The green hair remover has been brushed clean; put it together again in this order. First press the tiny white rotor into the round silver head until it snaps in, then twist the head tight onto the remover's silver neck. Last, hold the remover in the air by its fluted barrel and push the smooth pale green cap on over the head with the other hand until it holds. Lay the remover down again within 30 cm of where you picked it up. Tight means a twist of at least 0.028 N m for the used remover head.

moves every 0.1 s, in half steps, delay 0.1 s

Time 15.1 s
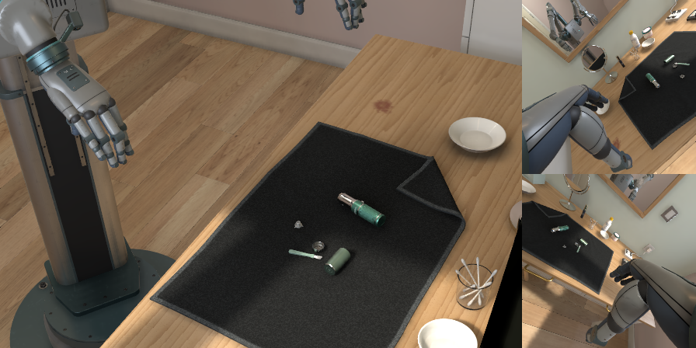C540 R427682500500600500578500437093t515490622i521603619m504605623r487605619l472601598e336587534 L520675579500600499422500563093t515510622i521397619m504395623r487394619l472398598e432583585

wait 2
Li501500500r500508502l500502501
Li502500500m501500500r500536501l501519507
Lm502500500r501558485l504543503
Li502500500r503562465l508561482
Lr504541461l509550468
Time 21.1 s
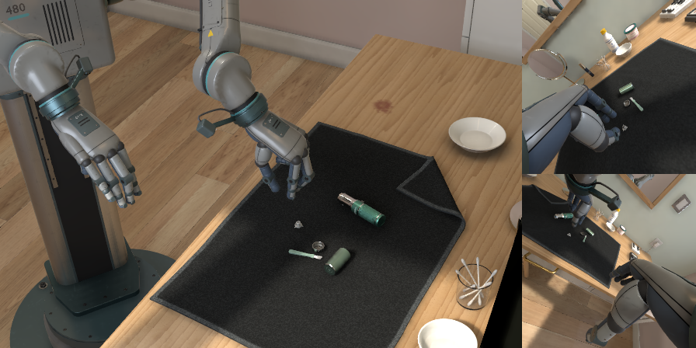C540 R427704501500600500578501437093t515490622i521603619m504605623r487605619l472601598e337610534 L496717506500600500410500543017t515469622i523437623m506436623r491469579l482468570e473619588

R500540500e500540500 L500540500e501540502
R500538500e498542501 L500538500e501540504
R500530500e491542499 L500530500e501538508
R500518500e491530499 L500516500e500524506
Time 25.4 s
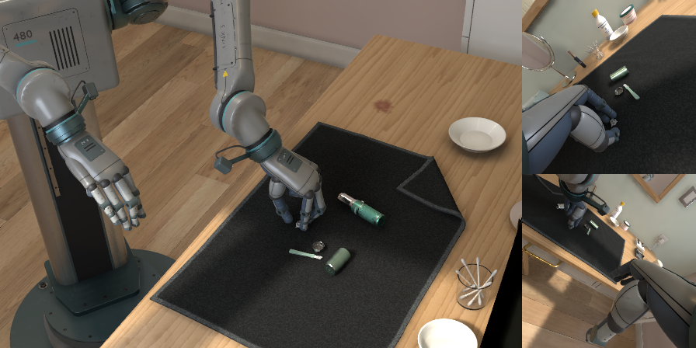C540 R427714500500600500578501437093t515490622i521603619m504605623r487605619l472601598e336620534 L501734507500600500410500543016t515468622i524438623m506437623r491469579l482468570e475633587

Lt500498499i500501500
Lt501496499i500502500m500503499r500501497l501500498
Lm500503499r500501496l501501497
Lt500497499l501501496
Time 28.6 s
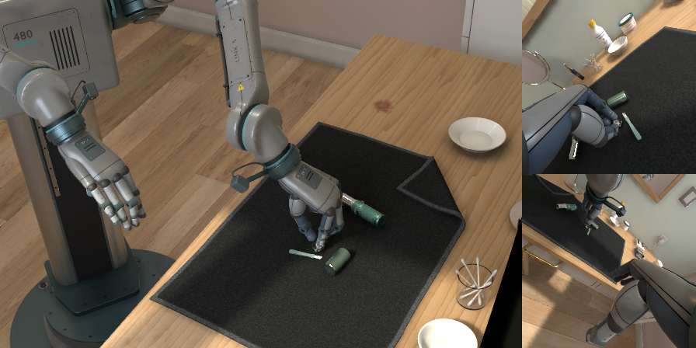C540 R427714500500600500578501437093t515490622i521603619m504605623r487605619l472601598e336620534 L509730492503600504410501543003t515462622i524443622m506443622r491468579l482468570e474641577

hold
hold
L496490499497500499500
L489476500494502496500
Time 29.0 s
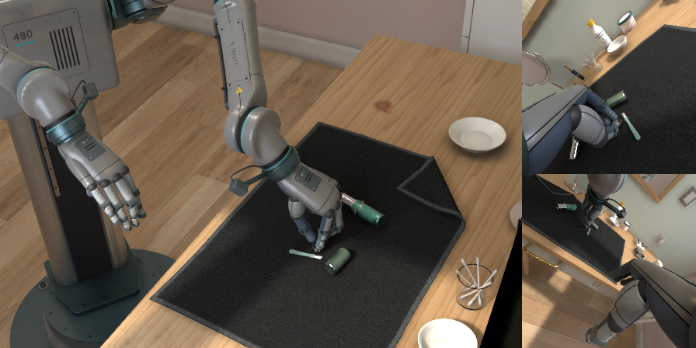C540 R427714500500600500578501437093t515490622i521603619m504605623r487605619l472601598e336620534 L509730492503600504410501543003t515462622i524443622m506443622r491468579l482468570e474640577

L482474502488504490500
L476484504482506485500
L475492507479506484500
L473494508477506485500e470470506
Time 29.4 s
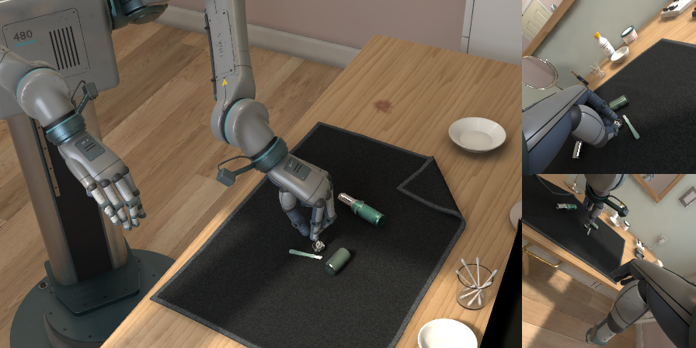C540 R427714500500600500578501437093t515490622i521603619m504605623r487605619l472601598e336620534 L505726492512599493412513545003t515462622i524443622m506443622r491468579l482468570e468633579

L477494506481506488500e476478504
L479496506483504489500e482484502
L485498505486504490500e487490500
L488498502491502493500
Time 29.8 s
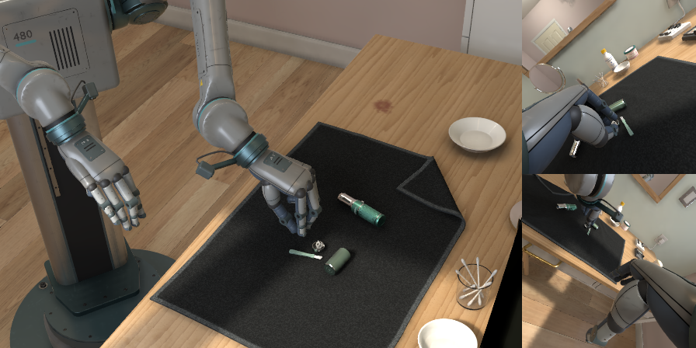C540 R427714500500600500578501437093t515490622i521603619m504605623r487605619l472601598e336620534 L500725494521596479415528545003t515462622i524443622m506443622r491468579l482468570e463629580

L494498502494500496500
hold
hold
hold
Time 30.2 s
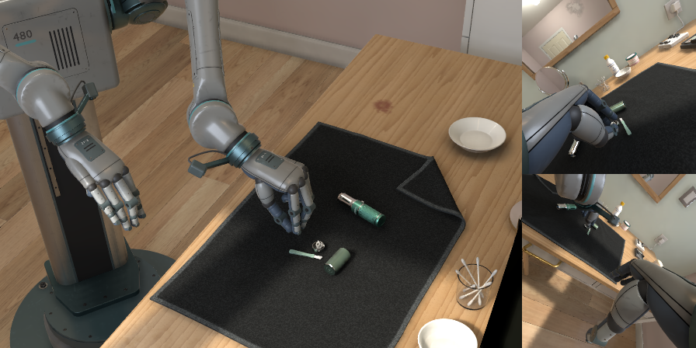C540 R427714500500600500578501437093t515490622i521603619m504605623r487605619l472601598e336620534 L500725494523594475416532545003t515462622i524443622m506443622r491468579l482468570e463629579

Lt507498500i501492501m501497501
Lt531485495i504467501m501484505r499496510l499499502
Lt545469483i505438489m501445501r496468535l495489519
Lt542455468i502433476m499426487r492421534l485458532
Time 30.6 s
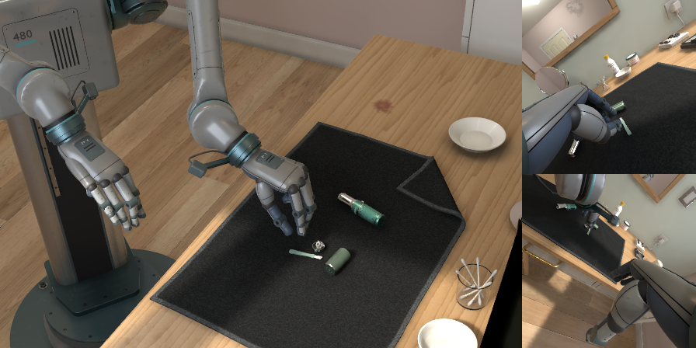C540 R427714500500600500578501437093t515490622i521603619m504605623r487605619l472601598e336620534 L500725494523594476416532545017t543450619i527413623m507425628r490463591l483465575e463629579

Lt517450458i500450472m497427471r493406512l478426517
Lt498461465i498474479m497458476r495420483l481428497
Lt493478479m498485489l491456487
Lt494492493i497502502m500501501l498484489
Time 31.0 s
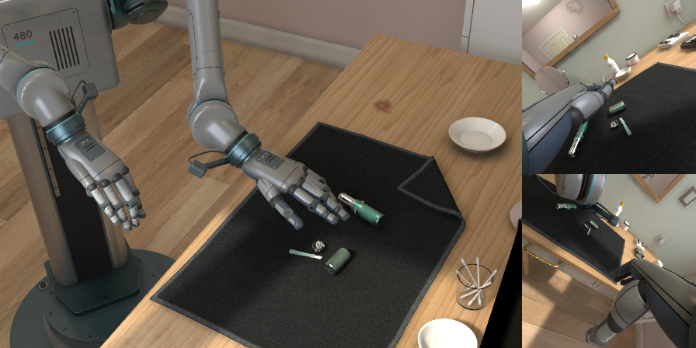C540 R427714500500600500578501437093t515490622i521603619m504605623r487605619l472601598e336620534 L500725494523594476416532545026t561400576i527362595m504355603r483365599l459389591e463629579

Lt497507506i492527520m499525516r500507506l500498498
Lt491523513i490559528m499571517r502550522l505521511
Lt481537512i494577519m501591495r506591505l513557510
Lt469546500i499564505m503581470r508591481l518573491
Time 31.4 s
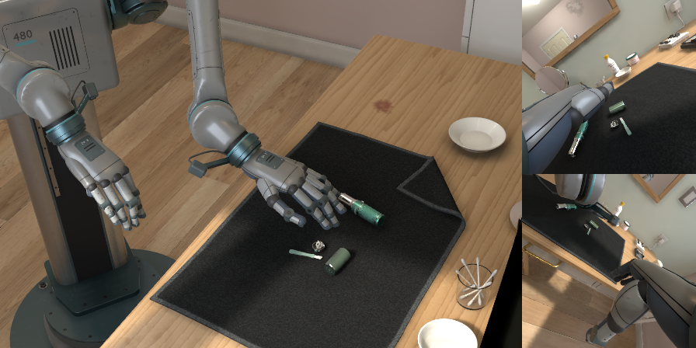C540 R427714500500600500578501437093t515490622i521603619m504605623r487605619l472601598e336620534 L500725494523594476416532545000t550417587i517414623m506418623r484407618l464408600e463629579

Lt472537493i501535497m500545466r508561462l516559473
Lt482523495m499516483l511528475
Lt493508496i500503499m501505492r501507486l507507488
Lt498502498i500504499m501502496r500502494l503503494
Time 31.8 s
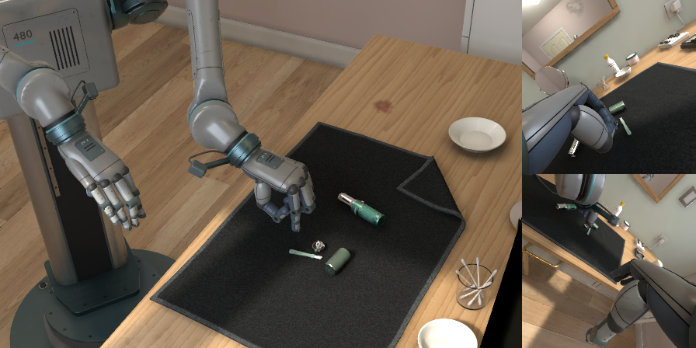C540 R427714500500600500578501437093t515490622i521603619m504605623r487605619l472601598e336620534 L500725494523594476416532545000t524453582i518448620m505462591r491468581l479466576e463629579

L511504502t497502498i500502499l502502495
L527510505t499502499i499499500l501501497
L541514507500502500500t499501499i500501500l500500498
L546516509t499500500l500500499
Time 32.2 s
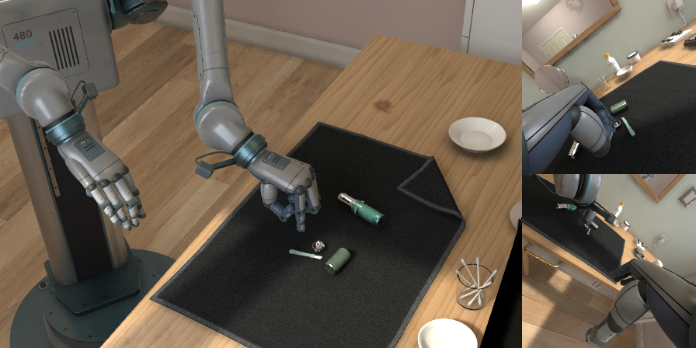C540 R427714500500600500578500437093t515490622i521603619m504605623r487605619l472601598e336620534 L505726495523594475417532545000t522455580i518449620m506463587r491469578l480468572e466630580

L539518507
L529522504t499500500
L520522501
L509520501
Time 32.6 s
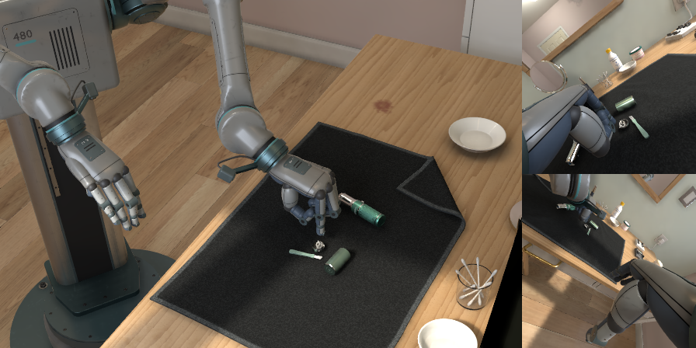C540 R427714500500600500578500437093t515490622i521603619m504605623r487605619l472601598e336620534 L511731496523594475417532545000t522455580i518450619m506463587r491469578l480468571e470634580

L504512501
hold
hold
L499502498502500499500
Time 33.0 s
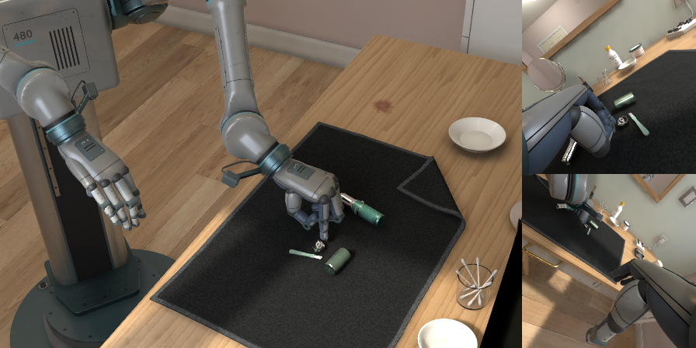C540 R427714500500600500578500437093t515490622i521603619m504605623r487605619l472601598e336620534 L512732496523594475417532545000t522455580i518450619m506463587r491469578l480468571e470635579

L499504496
L497504497
L497502497
hold
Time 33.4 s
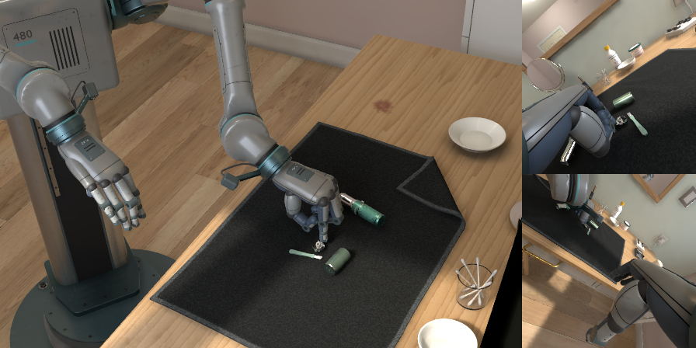C540 R427714500500600500578501437093t515490622i521603619m504605623r487605619l472601598e336620534 L512733495523594476417532545000t522455580i518450619m506463587r491469578l480468571e470635578

L499500498
L499500498
L497500499
L497500499
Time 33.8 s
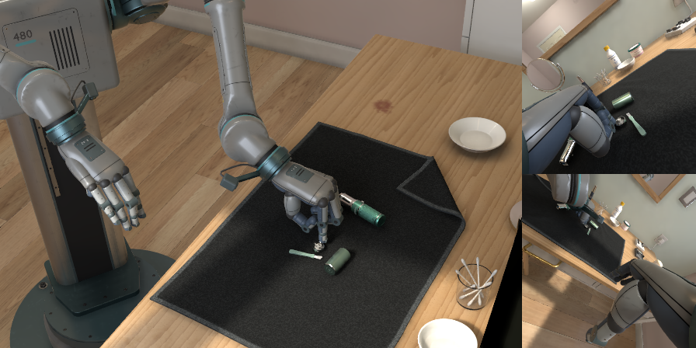C540 R427714500500600500578501437093t515490622i521603619m504605623r487605619l472601598e336620534 L512733495523594476417532545000t522455580i518450619m506463587r491469578l480468571e470635578

hold
L499500498
L499500496
hold
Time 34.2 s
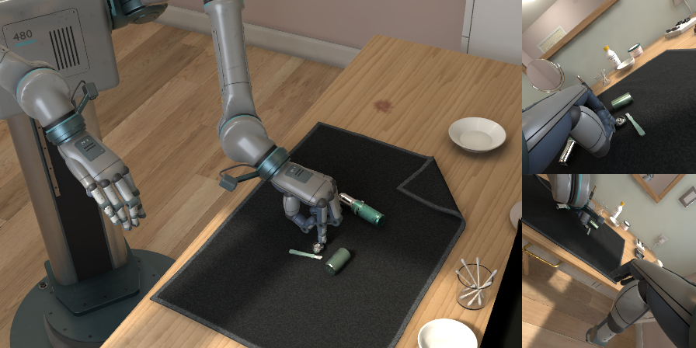C540 R427714500500600500578501437093t515490622i521603619m504605623r487605619l472601598e336620534 L511733494523594476417532545000t522455580i518450619m506463587r491469578l480468571e470635578

hold
hold
L497490497500498500500
L494482494498498501500
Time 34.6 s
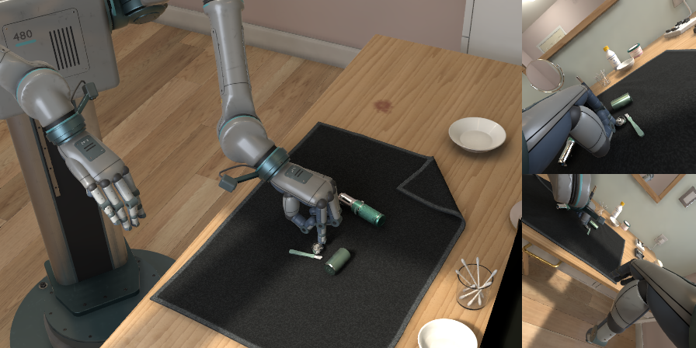C540 R427714500500600500578501437093t515490622i521603619m504605623r487605619l472601598e336620534 L511733494523594476417532545000t522455580i518450619m506463587r491469578l480468571e469636577

L490486489
L486496486
L490500491
hold
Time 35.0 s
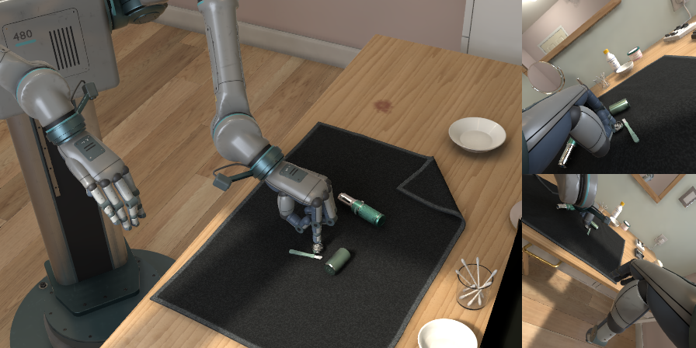C540 R427714500500600500578501437093t515490622i521603619m504605623r487605619l472601598e336620534 L508731492523594476416532545000t522455580i518450619m506463587r491469578l480468571e467635576

L500500500
hold
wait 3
L502502499
L502504499
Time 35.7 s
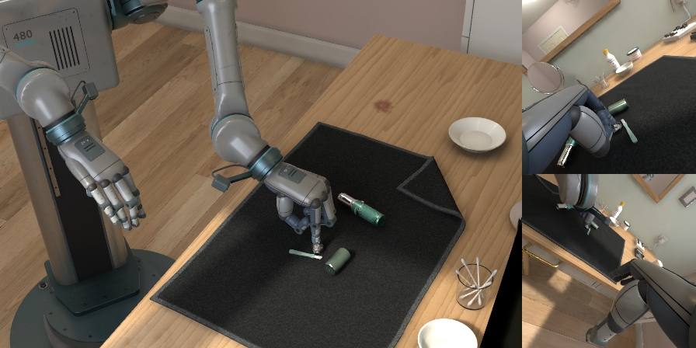C540 R427714500500600500578501437093t515490622i521603619m504605623r487605619l472601598e336620534 L508731491523594475416532545000t522455580i518450619m506463587r491469578l480468571e467635576

hold
L500504500
hold
L500502500
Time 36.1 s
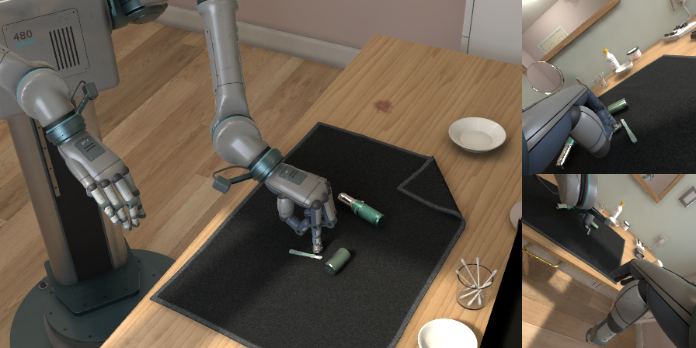C540 R427714500500600500578501437093t515490622i521603619m504605623r487605619l472601598e336620534 L509732491523594475416532545000t522455580i518450619m506463587r491469578l480468571e467635576

L500502500
L500504500
hold
L500502500
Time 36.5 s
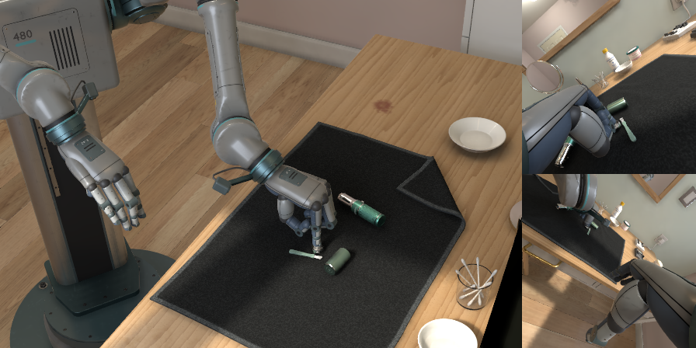C540 R427714500500600500578501437093t515490622i521603619m504605623r487605619l472601598e336620534 L509732491523594475416532544000t522455580i518450619m506463587r491469578l480468571e468635576

L500502500
L500504500
hold
L500504500
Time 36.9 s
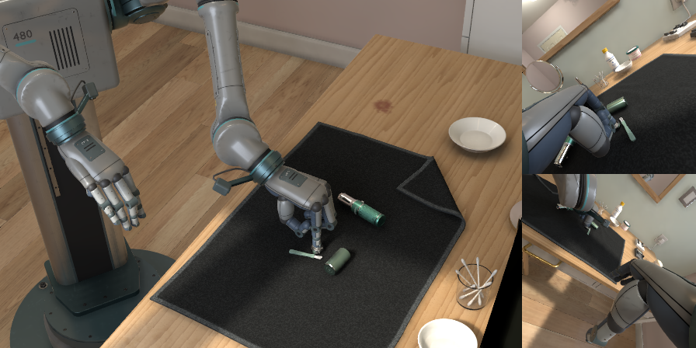C540 R427714500500600500578500437093t515490622i521603619m504605623r487605619l472601598e336620534 L509733491523594475416532545000t522455580i518450619m506463587r491469578l480468571e468636576

hold
L500504500
hold
L500504500
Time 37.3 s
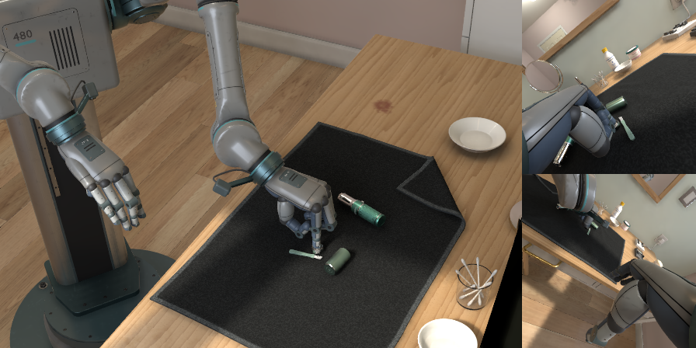C540 R427714500500600500578500437093t515490622i521603619m504605623r487605619l472601598e336620534 L509733491523594475416532545000t522455580i518450619m506463587r491469578l480468571e468636575

hold
L500504500
hold
L500504500
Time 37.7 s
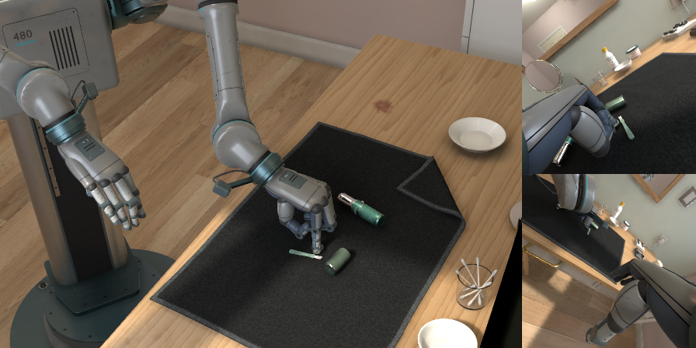C540 R427714500500600500578500437093t515490622i521603619m504605623r487605619l472601598e336620534 L509734491523594475416532545000t522455580i518450619m506463587r491469578l480468571e468636575

L500504500
L500506500
L500506500502502499500
L500502500500500500500
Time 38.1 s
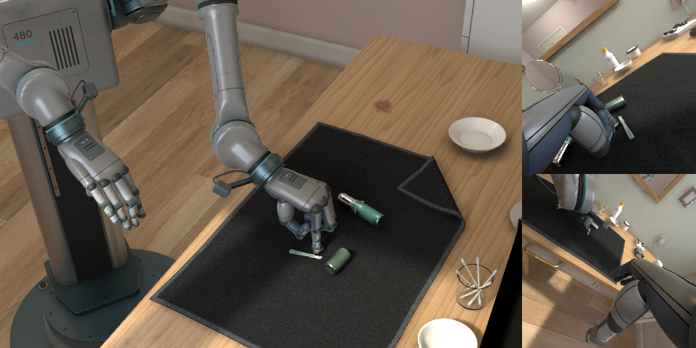C540 R427714501500600500578500437093t515490622i521603619m504605623r487605619l472601598e336620534 L508734491523594476417532545000t522455580i518450619m506463587r491469578l480468571e468637575

L502498499
L502498499500500500500
hold
hold
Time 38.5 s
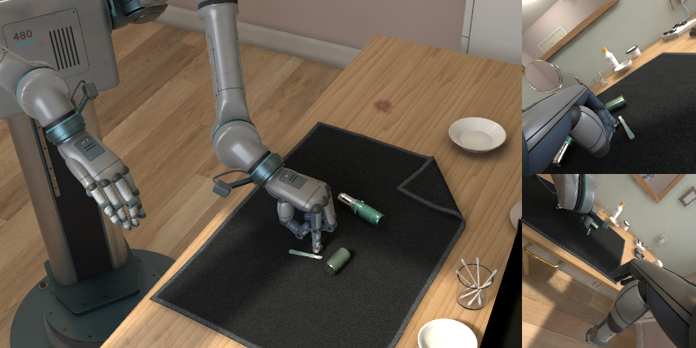C540 R427714500500600500578500437093t515490622i521603619m504605623r487605619l472601598e336620534 L509734491523594475417532545000t522455580i518451619m506463587r491469578l480468571e468636575

hold
hold
L500498500
L500494500
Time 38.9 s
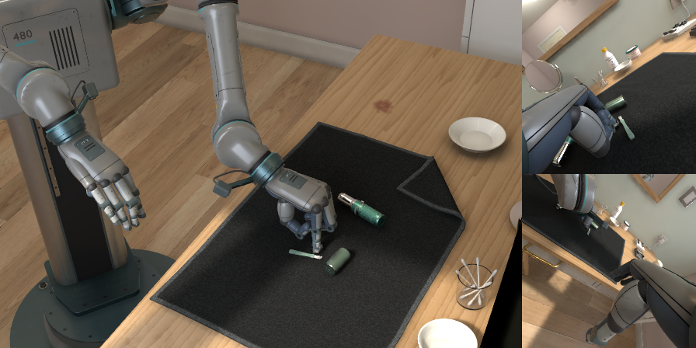C540 R427714500500600500578500437093t515490622i521603619m504605623r487605619l472601598e336620534 L509733491523594475417532545000t522455580i518451619m506463587r491469578l480468571e468636575

L500488500
L500486500
L500484500
L500484500
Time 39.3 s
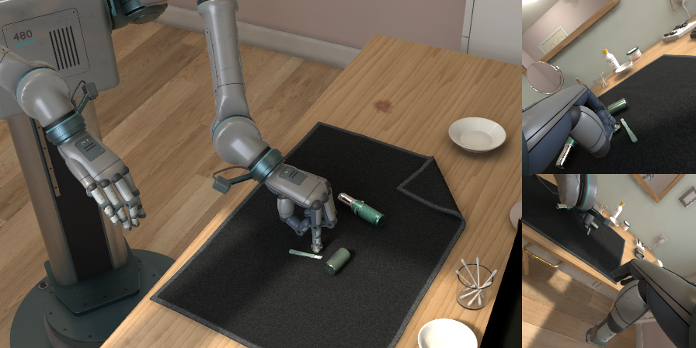C540 R427714500500600500578501437093t515490622i521603619m504605623r487605619l472601598e336620534 L509731491523594475417532545000t522455580i518451619m506463587r491469578l480468571e467635576

L500486500
hold
L500498500
hold
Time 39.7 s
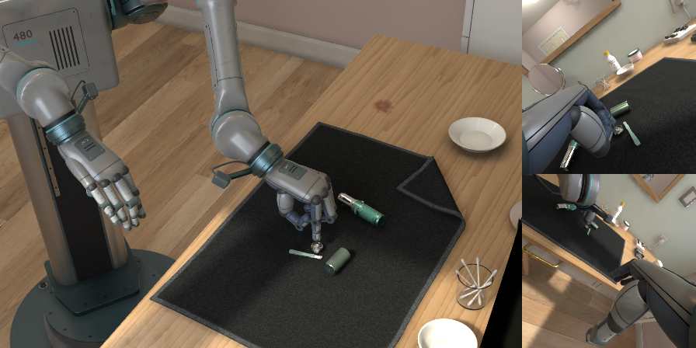C540 R427714500500600500578501437093t515490622i521603619m504605623r487605619l472601598e336620534 L509729491523594476417532545000t522455580i518451619m506463587r491469578l480468571e467634577

hold
L499494498506498506500
L497490497513496512500
L494486494516496515500
L491484493519496518500
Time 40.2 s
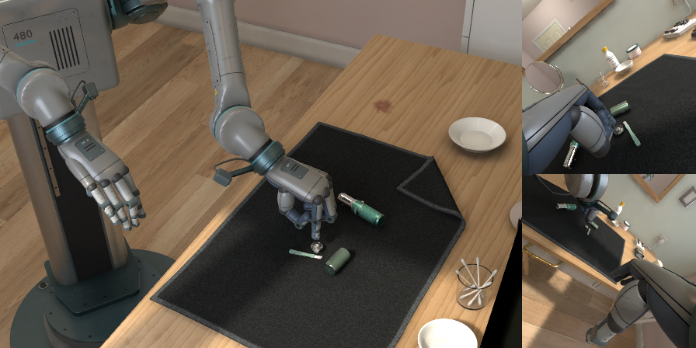C540 R427714500500600500578500437093t515490622i521603619m504605623r487605619l472601598e336620534 L508727491517597483414522545000t522455580i518451619m506463587r491469578l480468571e466633577

L494484494520494520500
L494486496518494519500
L495490498514496516500
L495492498513498512500
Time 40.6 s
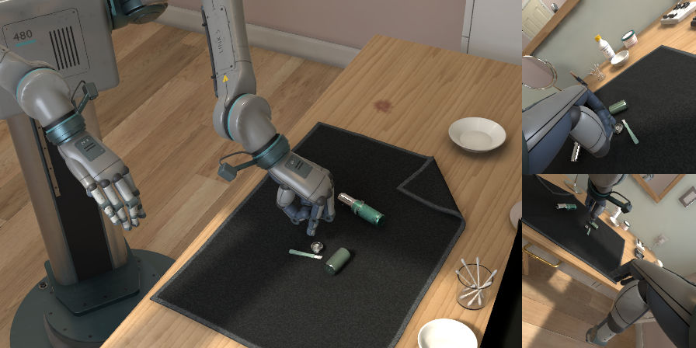C540 R427714500500600500578501437093t515490622i521603619m504605623r487605619l472601598e336620534 L506724490503600497410505544000t522455580i518451619m506463587r491469578l480468571e469635578

L496496499507498508500
L500498500
L500500500
hold
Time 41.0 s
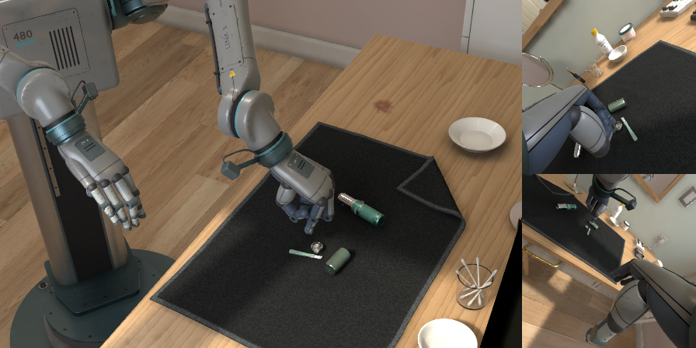C540 R427714500500600500578500437093t515490622i521603619m504605623r487605619l472601598e336620534 L505723490500600500410500543000t522455580i518451619m506463587r491469578l480468571e471636578

Li500499500
Lt499501505i500496501m500498503
Lt497509525i498476504m499487519
Lt495534540i501458502m498467532l501500500
Lt494551536i503454499m498440532
Li506468496m501444518l502500500
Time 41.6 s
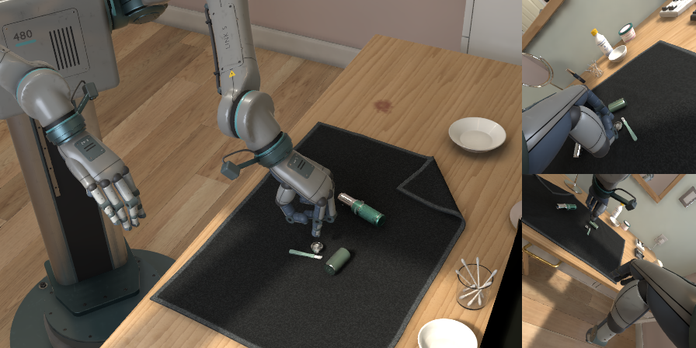C540 R427714500500600500578501437093t515490622i521603619m504605623r487605619l472601598e336620534 L505723490500600500410500543023t518470612i517421623m505444612r491469578l481468571e471636578

Li505488498
Lt499511499i504494498m502484499
Lt500506499
Lt500498499i501505501m500506499
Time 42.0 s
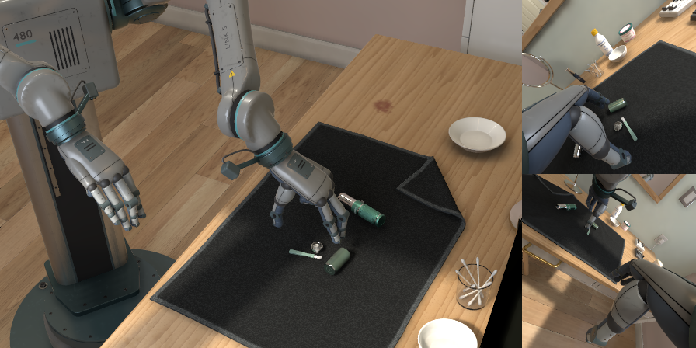C540 R427714500500600500578501437093t515490622i521603619m504605623r487605619l472601598e336620534 L505723490500600500410500543093t515507623i523399620m506396623r491469578l482468571e471636578

L500502500t500489500i500511503m500511500
L500504500i500510503m500511500
L500504500t500488500i500507502m500512500
L500504500t500489500i500511501m500512500
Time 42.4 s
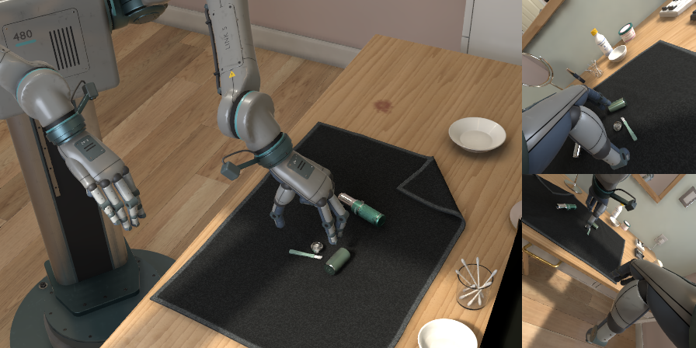C540 R427714500500600500578501437093t515490622i521603619m504605623r487605619l472601598e336620534 L505724490500600500410500543077t515499622i524408622m506406623r491469578l482468571e471636578

L500506500t500490500i500512501m500512500
L500506500t500492500i500512500m500512500
L500506500t500494500i500510500m500512500
L500506500t500495500i500509500m500512500
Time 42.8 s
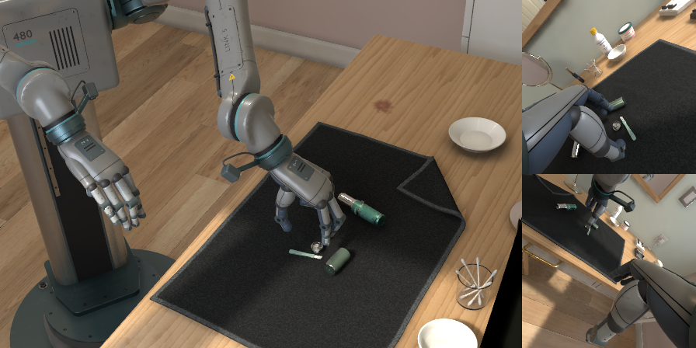C540 R427714500500600500578501437093t515490622i521603619m504605623r487605619l472601598e336620534 L505725490500600500410500543052t515487622i524421623m506421623r491469578l482468571e470636578

Lt500494500i500508500m500505500
L500504500t500493500i500507500m500505500
L500504500t500492500
L500506500502500499500t500492500
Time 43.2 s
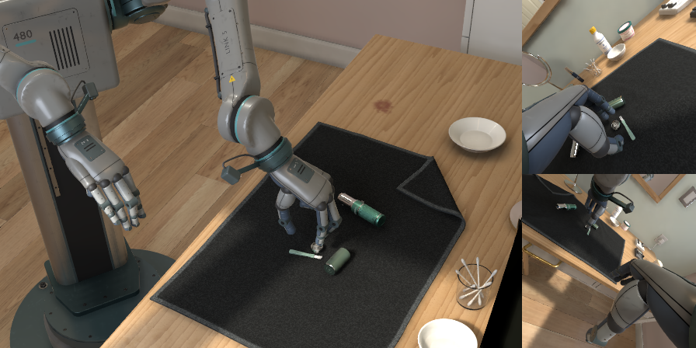C540 R427714500500600500578501437093t515490622i521603619m504605623r487605619l472601598e336620534 L505726490500600500410500543037t515481622i524430623m506429623r491469578l482468571e470637577

Lt500492498i499506499m500506498r500500498l501500499
L500504500t500496500i500501500m500501500r500500499l501499500
L501504502i500499500
L501504502
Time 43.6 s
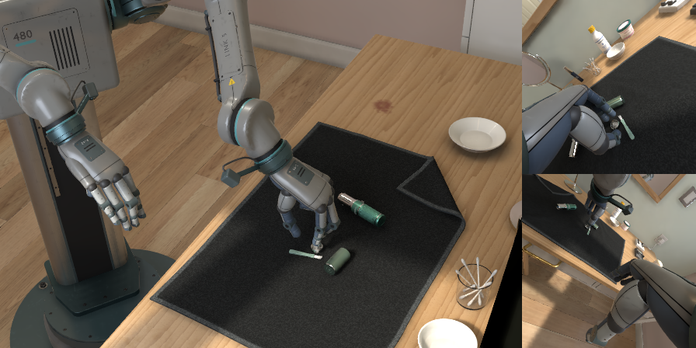C540 R427714500500600500578501437093t515490622i521603619m504605623r487605619l472601598e336620534 L505727490500600501410500543023t515473622i523434623m506434622r491468577l482468570e470637577

L500504500
Lm500499500
L500502500
L500504500
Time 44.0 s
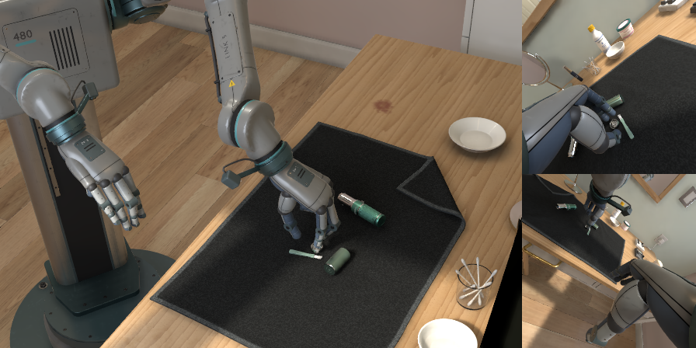C540 R427714500500600500578501437093t515490622i521603619m504605623r487605619l472601598e336620534 L505728490500600501410500543026t515473622i523432623m506432623r491468578l482468570e470637576

hold
L500502500
L500502500
L500504500
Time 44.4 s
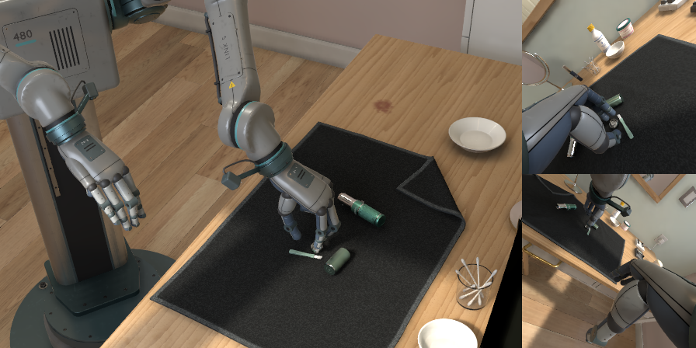C540 R427714500500600500578501437093t515490622i521603619m504605623r487605619l472601598e336620534 L505728490500600501410500543026t515473622i523432623m506432623r491468578l482468570e470637576

hold
L500502500e505504502
hold
hold
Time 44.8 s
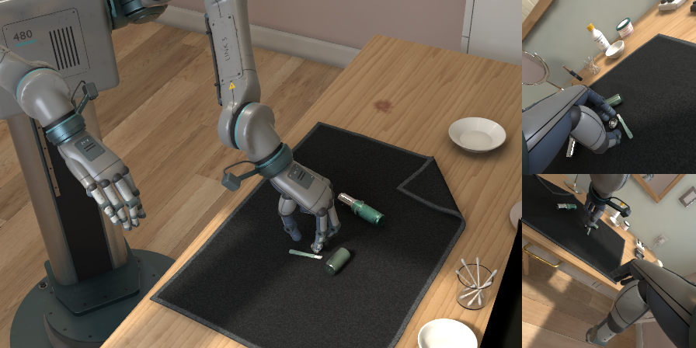C540 R427714500500600500578501437093t515490622i521603619m504605623r487605619l472601598e336620534 L505729490500600501410500543026t515473622i523432623m506432623r491468578l482468570e471638576

hold
L502502499
L504506501
L507508502
L510508503
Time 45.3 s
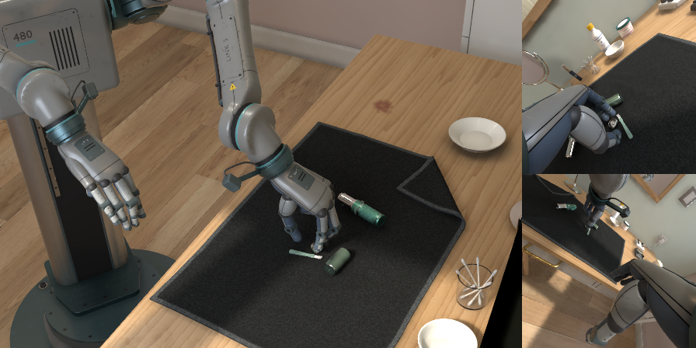C540 R427714500500600500578500437093t515490622i521603619m504605623r487605619l472601598e336620534 L506730491500600501410500543026t515473622i523432623m506432623r491468578l482468570e471639576

L510508503
L509508501
L507508502
L505508502
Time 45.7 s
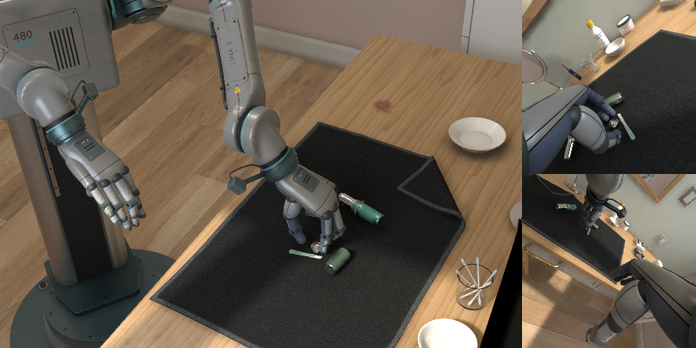C540 R427714500500600500578500437093t515490622i521603619m504605623r487605619l472601598e336620534 L507731491500600501410500543026t515473622i523432623m506432623r491468578l482468570e472640576

L503508501498500501500
L502506499
L502506499
L502506499
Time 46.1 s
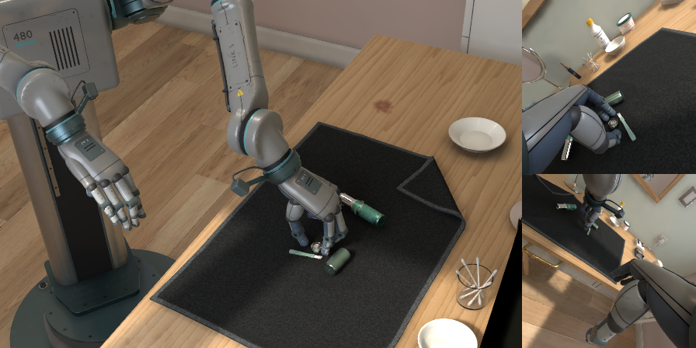C540 R427714500500600500578500437093t515490622i521603619m504605623r487605619l472601598e336620534 L508733491500600500410500543026t515473622i523432623m506432623r491468578l482468570e472640576

L502506499
L501504502
L501504502t500500499
L500500500
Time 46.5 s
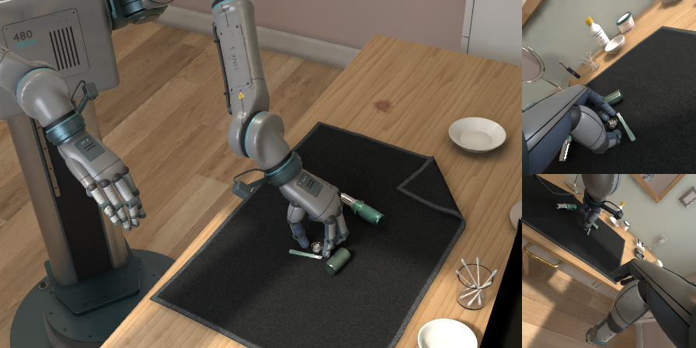C540 R427714500500600500578500437093t515490622i521603619m504605623r487605619l472601598e336620534 L509734491500600500410500543026t516473622i523432623m506432623r491468578l482468570e472641575

hold
Lt499501500
Lt499500500
hold
hold
